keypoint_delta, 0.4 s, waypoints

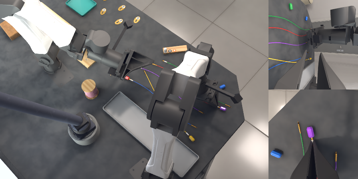R 178 1060 467, 21 97 -12, -46 -1 -89, 2. L -37 949 585, 89 33 -32, 17 -88 -44, 27. Camera 1073, -8 89 45, 100 9 0

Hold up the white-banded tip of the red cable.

R501500499498500494502500503 L500500500
